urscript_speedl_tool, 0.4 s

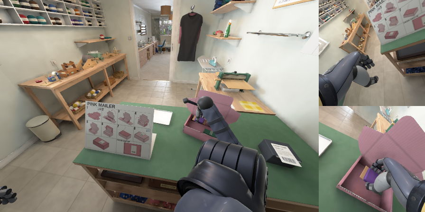R 261 493 528, -1 100 0, 49 0 87, 47, tips 16 22 124, 21 85 125, 4 84 125, -12 83 122, -27 83 109. L -458 432 70, -3 99 13, 24 14 -96, 33, tips 15 -23 125, 21 -71 125, 4 -71 125, -13 -71 121, -27 -74 109. Base. Head -48 36. Camera 613, 0 59 81, 100 0 0

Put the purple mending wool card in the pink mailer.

speedl(in_tool([-0.189, 0.022, 0.031, -0.01, 0.01, 0.12]), a=5) # right
rq_move(167) # right
set_thumb([0.000, 0.000, 0.000]) # right
set_index([0.000, 0.000, 0.000]) # right
set_middle([0.000, 0.000, 0.000]) # right
set_ring([0.000, 0.000, 0.000]) # right
set_little([0.000, 0.000, 0.000]) # right
speedl(in_tool([0.000, 0.000, 0.000, 0.00, 0.00, 0.00]), a=5) # left
rq_move(166) # left
set_thumb([0.000, 0.000, 0.000]) # left
set_index([0.000, 0.000, 0.000]) # left
set_middle([0.000, 0.000, 0.000]) # left
set_ring([0.000, 0.000, 0.000]) # left
set_little([0.000, 0.000, 0.000]) # left
set_base([0.000, 0.000, 0.000])
set_head([0.00, 0.00])
